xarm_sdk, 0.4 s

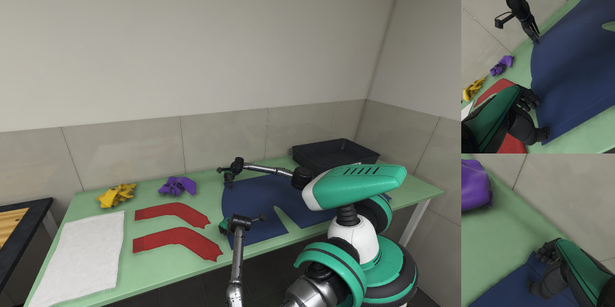R 803 -81 21, 2 -1 -100, 89 -45 2, 47, tips 15 16 124, 21 78 125, 4 78 125, -12 79 122, -28 81 109. L 512 204 22, 2 -1 -100, -89 46 -2, 48, tips 15 -16 125, 21 -78 126, 4 -78 125, -12 -79 122, -27 -81 109. Base. Camera 62 715 774, 60 -66 -45, -74 -68 1
right.set_servo_cartesian([803.2, -81.1, 20.9, 178.8, 0.0, 63.0])
right.set_gripper_position(419)
right.move_thumb(15.2, 15.7, 124.1)
right.move_index(21.0, 78.1, 125.5)
right.move_middle(4.1, 78.1, 124.9)
right.move_ring(-12.4, 79.2, 121.7)
right.move_little(-27.7, 80.8, 109.1)
left.set_servo_cartesian([511.5, 203.9, 21.5, -178.8, 0.0, -117.1])
left.set_gripper_position(421)
left.move_thumb(15.1, -15.7, 124.5)
left.move_index(20.9, -78.4, 125.7)
left.move_middle(4.1, -78.1, 125.4)
left.move_ring(-12.4, -78.9, 121.7)
left.move_little(-27.1, -81.0, 109.1)
base.move(0.0, 0.0, 0.0)

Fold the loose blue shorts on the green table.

right.set_servo_cartesian([803.3, -81.5, 15.5, 178.8, 0.0, 63.0])
right.set_gripper_position(422)
right.move_thumb(14.6, 15.7, 123.9)
right.move_index(20.9, 78.6, 125.2)
right.move_ring(-12.5, 79.8, 121.7)
left.set_servo_cartesian([511.7, 203.5, 16.2, -178.8, 0.1, -117.1])
left.set_gripper_position(422)
left.move_thumb(15.2, -15.4, 124.6)
left.move_ring(-12.4, -79.2, 121.6)
left.move_little(-27.1, -81.0, 109.0)
